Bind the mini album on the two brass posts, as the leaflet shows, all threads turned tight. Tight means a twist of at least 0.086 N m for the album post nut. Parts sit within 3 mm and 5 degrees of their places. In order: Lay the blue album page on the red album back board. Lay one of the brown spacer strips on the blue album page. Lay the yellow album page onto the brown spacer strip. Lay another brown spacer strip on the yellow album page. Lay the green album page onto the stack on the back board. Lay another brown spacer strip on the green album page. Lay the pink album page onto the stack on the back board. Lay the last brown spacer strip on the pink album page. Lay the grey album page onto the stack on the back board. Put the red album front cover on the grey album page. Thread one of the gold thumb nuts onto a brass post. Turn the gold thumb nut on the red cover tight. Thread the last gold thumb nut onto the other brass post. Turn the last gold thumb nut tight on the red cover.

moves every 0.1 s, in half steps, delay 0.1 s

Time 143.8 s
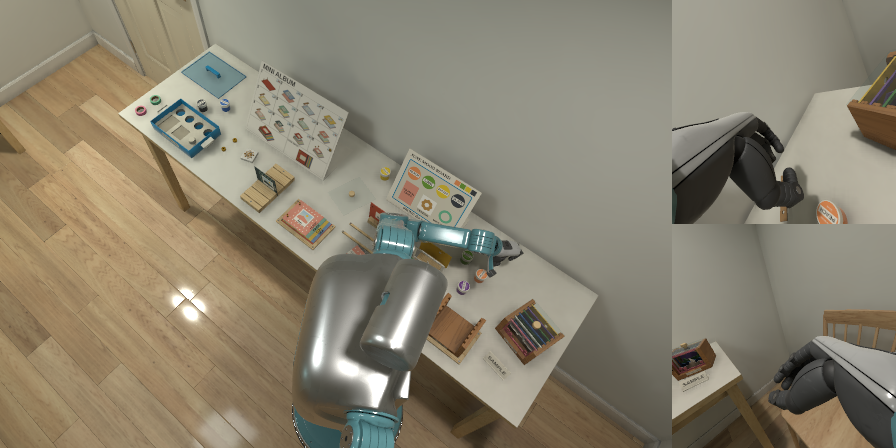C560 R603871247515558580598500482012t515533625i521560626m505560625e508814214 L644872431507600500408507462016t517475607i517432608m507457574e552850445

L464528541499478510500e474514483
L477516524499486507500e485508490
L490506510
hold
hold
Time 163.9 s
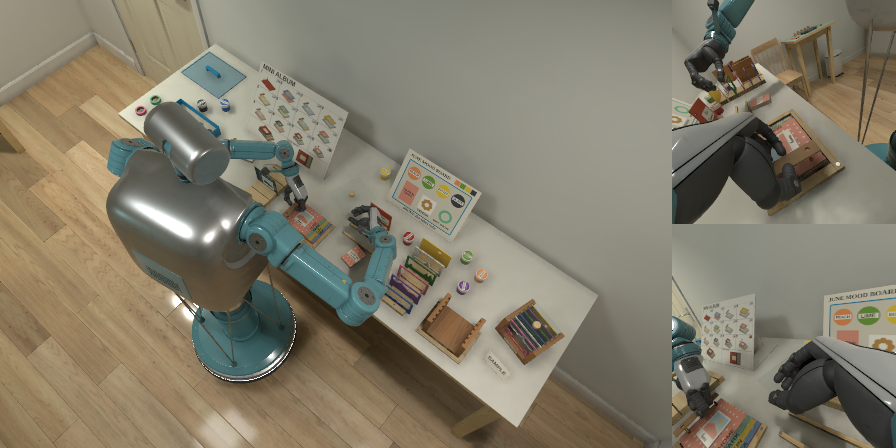C560 R526871472430558541550500586012t515533625i521560626m505560625e524814371 L471897495476594477425497566007t518469607i518439608m507456564e398836517

L501504502497500506500e514488501
Le511488503
L501504502
L500508500e504494502
L499512498e504494502
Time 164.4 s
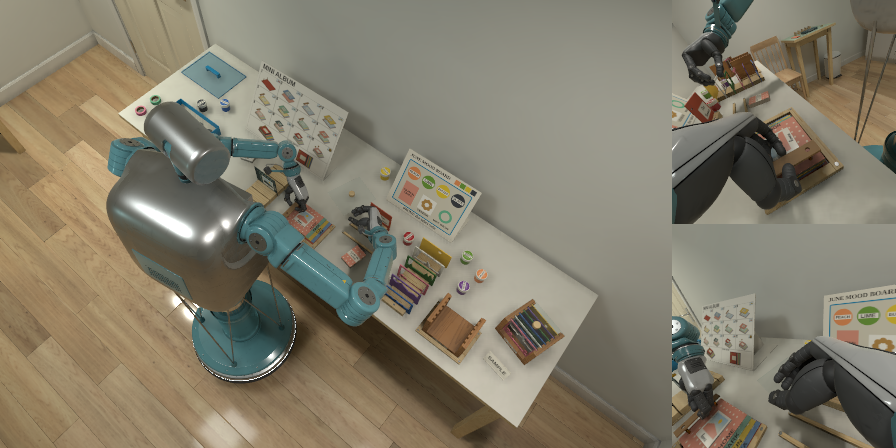C560 R526871472430558541550500586012t515533625i521560626m505560625e524814371 L471898495473593476425496566007t518469607i518439608m507456564e400834517

L500512500e504496500
L500512500e505498497
L500508500e503498498
hold
hold
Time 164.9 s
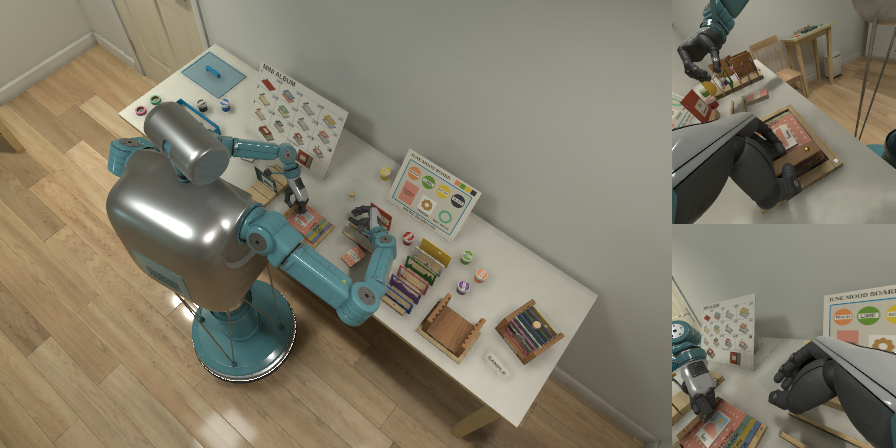C560 R526871472430558541550500586012t515533625i521560626m505560625e524814371 L471900495474593476425496566007t518469607i518439608m507456564e401833517

L501508502
L501512502499498498500
L500510500
hold
hold
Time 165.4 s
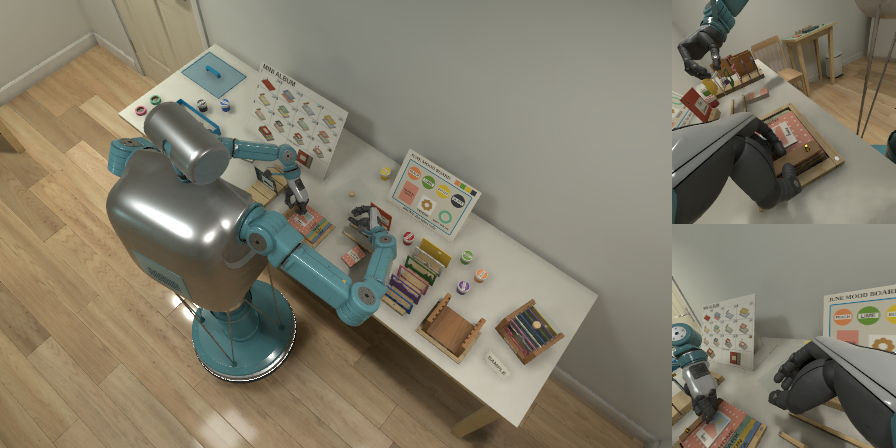C560 R526871472430558541550500586012t515533625i521560626m505560625e524814371 L472902495475593475424497565007t518469607i518439608m507456564e402834516

hold
Lt500499499i500502499
Lt500501500i500501500
Li500499500
Lt500502500i500498500
Lt500503500i500495500m500500501
Lt499505500i499493500m500501505
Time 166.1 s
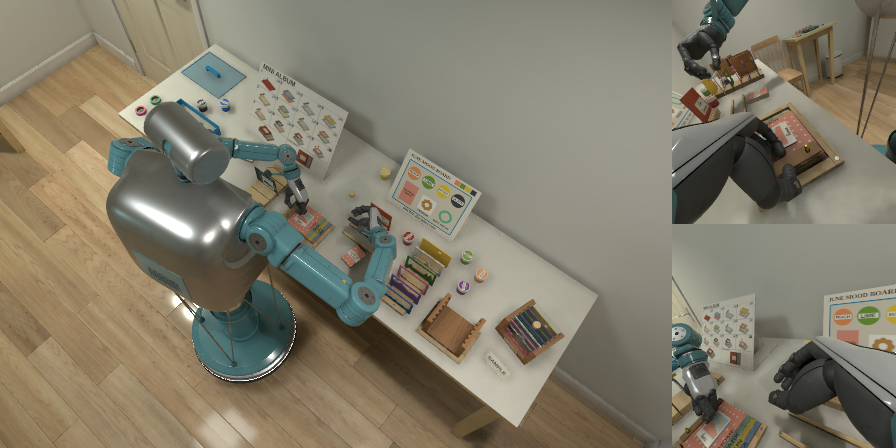C560 R526871472430558541550500586012t515533625i521560626m505560625e524814371 L472902495474593475424497565009t518471607i518438608m507456564e402834516

Li499495500m500500506
Lm500500506
Lt500500499m500500505
Li499499500
Li499498500m500500502
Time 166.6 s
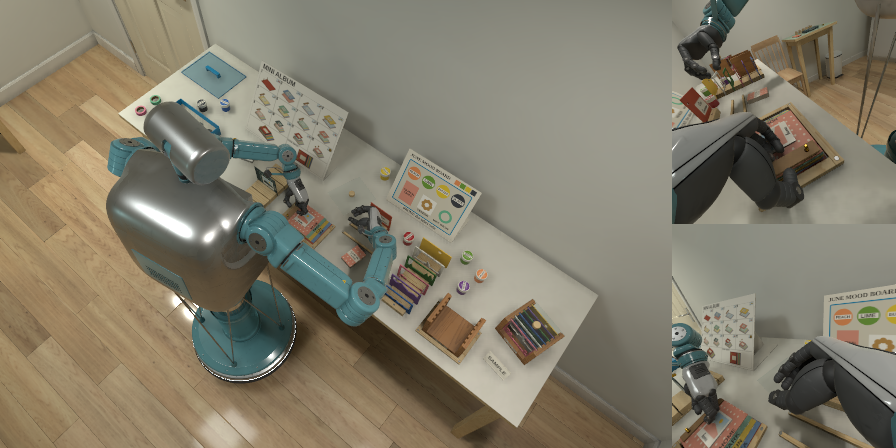C560 R526871472430558541550500586012t515533625i521560626m505560625e524814371 L471902495475593475424497565016t517475607i517432608m507456572e402834516

hold
L500490500m500500501e498490513
L500470500e493486520
L500450500e486484528
L500434500502496499500i500501500
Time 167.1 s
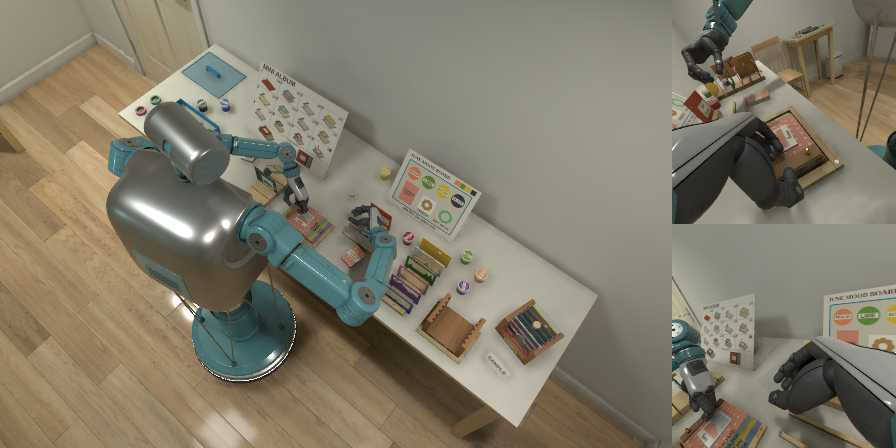C560 R526871472430558541550500586012t515533625i521560626m505560625e524814371 L472896495475594475424497565016t517475606i517430608m507456574e400831520

L495422503504488500500
L488410507504480500500
L466420517507474501500
L435446532507468501500
L413470540507466501500e384480550
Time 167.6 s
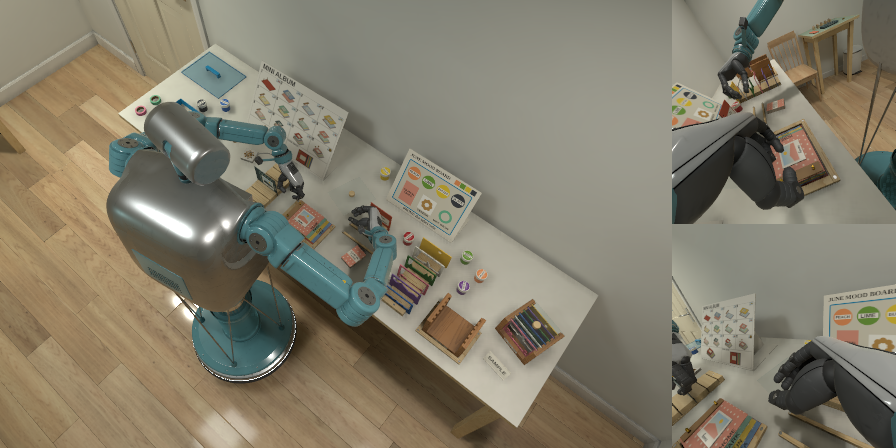C560 R526871472429558541550500586012t515533625i521560626m505560625e524814371 L464877499480595477413493549016t517475606i517431608m507456574e384825534

L406482544506468499500e379480539
L406486544507470501500
L405490543507470501500
L406488544509468500500
L404488545509468500500
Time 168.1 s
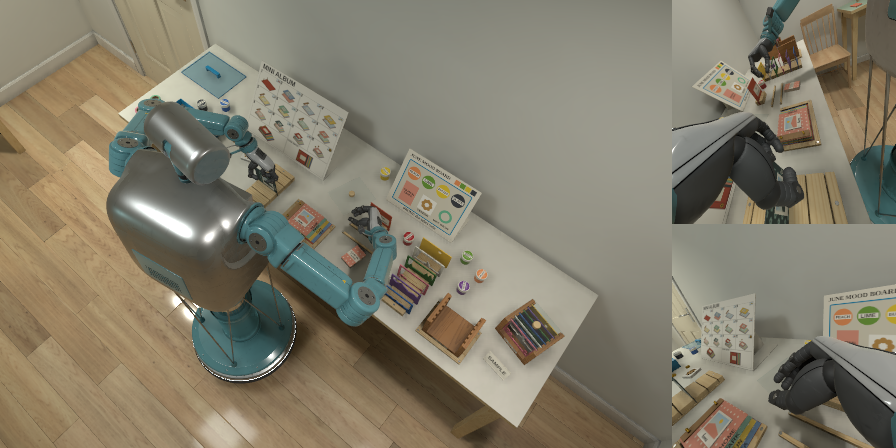C560 R526871472429558541550500586012t515533625i521560626m505560625e524814371 L439873512487597480402492520016t517475606i517431608m507456574e351819540

L405490547507468501500
L405490547507468501500
L407488546509466500500
L407488543510466501500
L409490542510466501500
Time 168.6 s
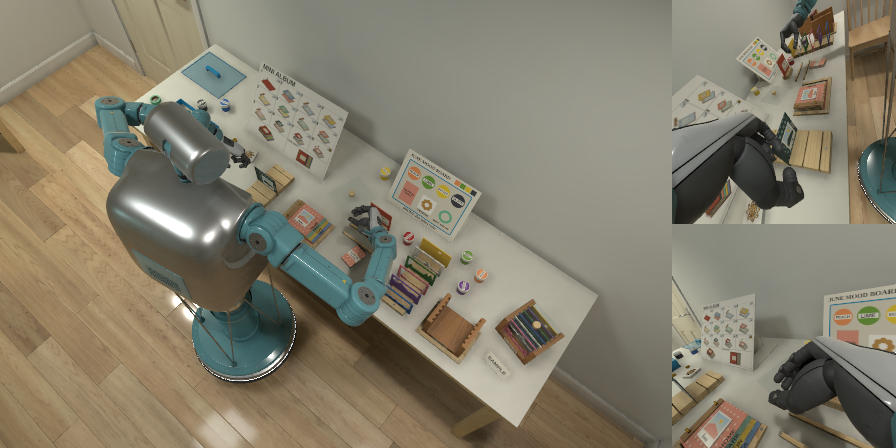C560 R526871472429558541550500586012t515533625i521560626m505560625e524814371 L414870524494599485401492489016t517475606i517431608m507456574e322810532

L410490544510464501500
L412490543509464500500
L412490543509464500500
L411490541509466500500
L413490540510466501500
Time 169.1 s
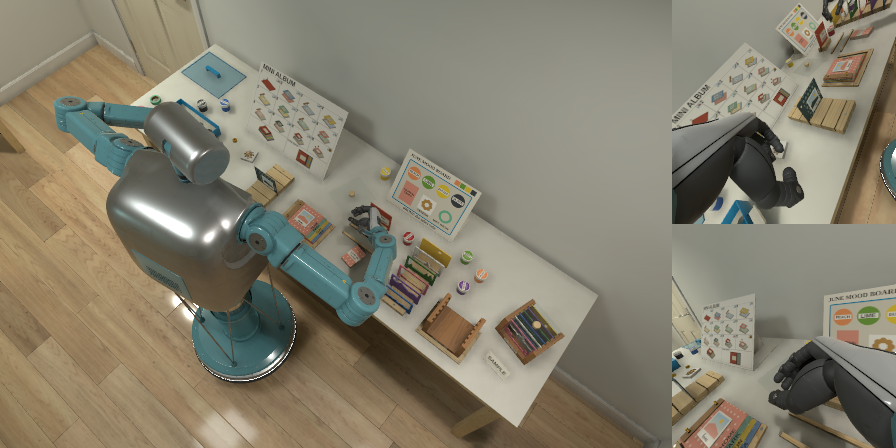C560 R526871472429558541550500586012t515533625i521560626m505560625e524814371 L390867536498600492410495457016t517475606i517431608m507456574e301795518

L415490541510466501500
L419490539509466500500
L429492533509472500500
L448494525507480501500e483474466
L469496515503488501500e491488480
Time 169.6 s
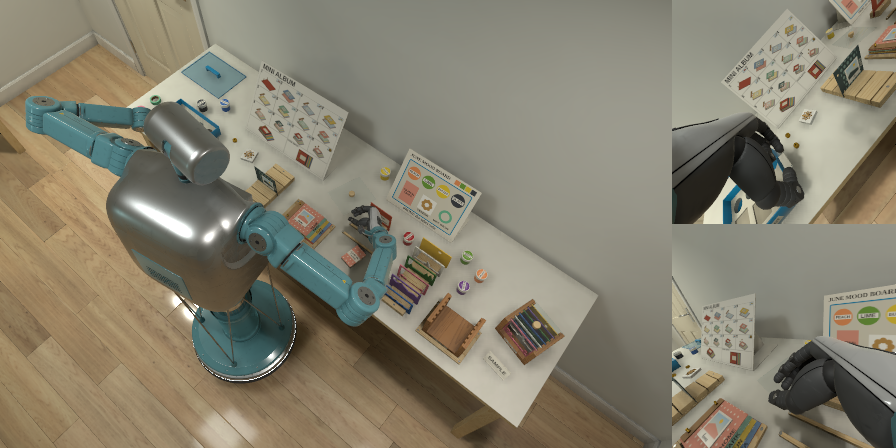C560 R526871472430558541550500586012t515533625i521560626m505560625e524814371 L371865545500600500425499434016t517475606i517431608m507456574e293782505

L488498507e495496491
L497500502500498500500
hold
hold
B498502505
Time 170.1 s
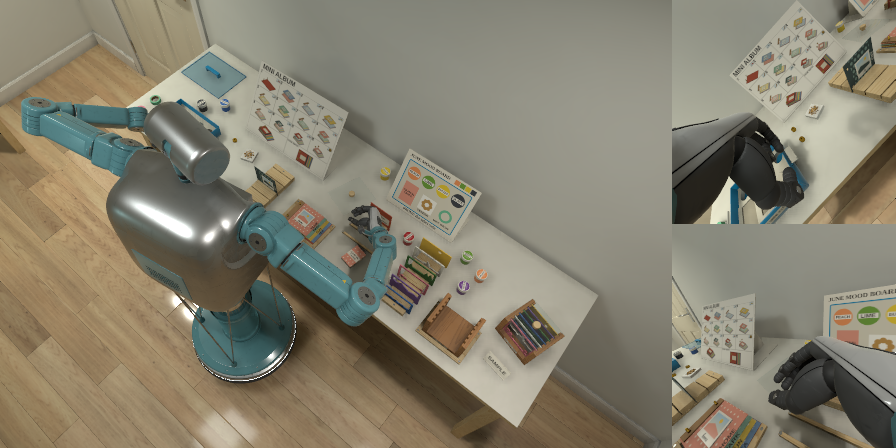C560 R526871472430558541550500586012t515533625i521560626m505560625e524814371 L369865546500600500427500432016t517475606i517431608m507456574e293782504

B494508517
B489513528
L496502500 B488514529
B493509518
hold
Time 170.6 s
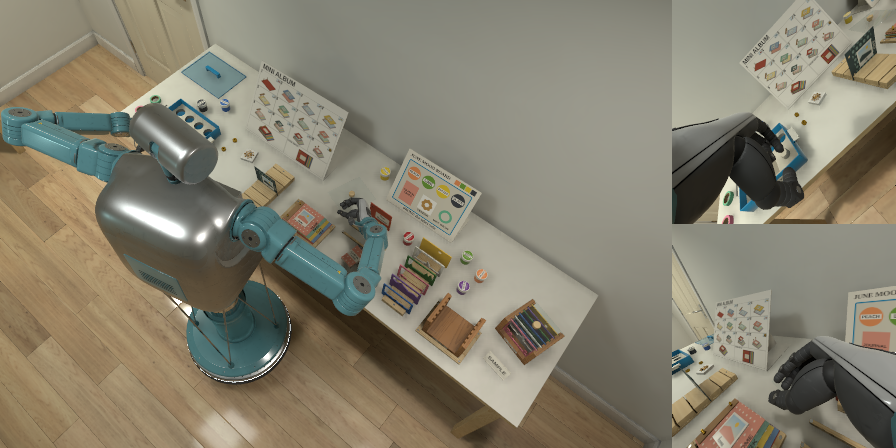C560 R514870480427558535543500590012t515533625i521560626m505560625e521814379 L352865541500600500432500426016t517475606i517431608m507456574e280782494

hold
hold
hold
hold
hold
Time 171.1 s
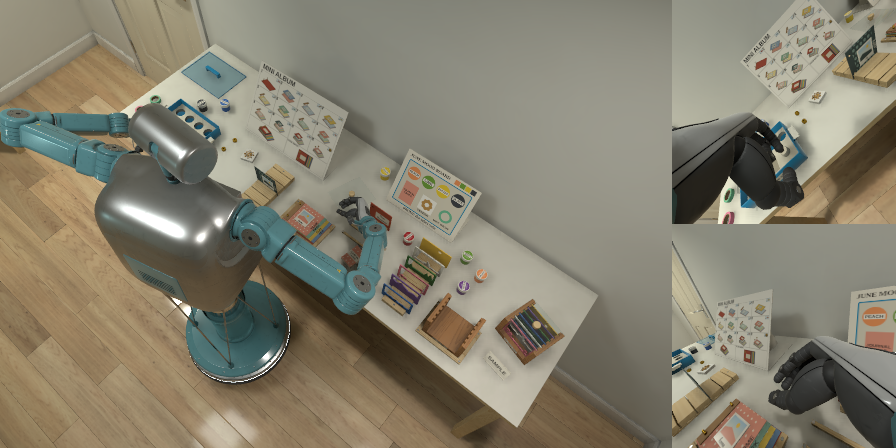C560 R515871480427558535543500590012t515533625i521560626m505560625e521814379 L354865542500600500432500427016t517475606i517431608m507456574e281782494

hold
R497500499
R488502500501498502500
R472508500500496504500e489520497
R456514500500494504500e480532493
